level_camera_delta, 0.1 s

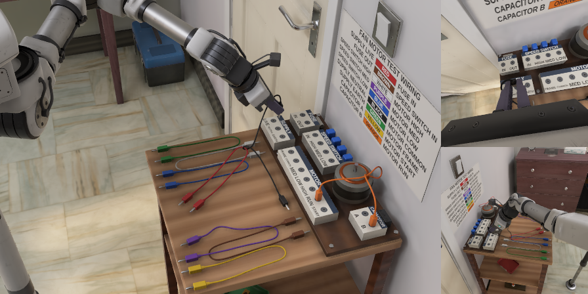R 130 868 1088, 60 77 20, 30 1 -95, 10. Base. Camera 1802, 0 68 74, 100 1 0

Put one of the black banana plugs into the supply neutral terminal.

R500520505500501499490 B500500500
